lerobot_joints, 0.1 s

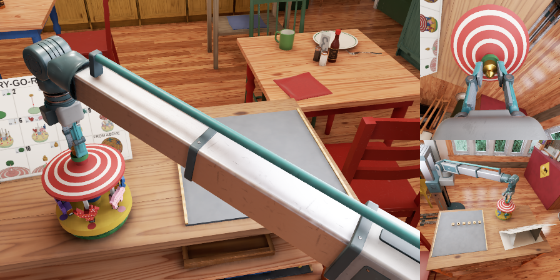R joints 43 102 242 242 0 -102 104, 724 -633 1097, 0 0 -100, -54 84 0, 27. Torso joints 643. Base. Camera 526 73 1649, -13 -77 -63, -98 18 -1
{"j1.pos": 43.1, "j2.pos": 101.7, "j3.pos": 242.4, "j4.pos": 242.4, "j5.pos": -0.2, "j6.pos": -101.7, "j7.pos": 104.1, "grip.pos": 28, "t1.pos": 642.8, "forward.pos": 0.0, "left.pos": 0.0, "turn_left.pos": 0.0}

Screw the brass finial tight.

{"j1.pos": 43.1, "j2.pos": 101.6, "j3.pos": 242.7, "j4.pos": 242.7, "j5.pos": -0.2, "j6.pos": -101.7, "j7.pos": 121.7, "grip.pos": 18, "t1.pos": 642.7, "forward.pos": -0.2, "left.pos": 0.0, "turn_left.pos": 0.0}
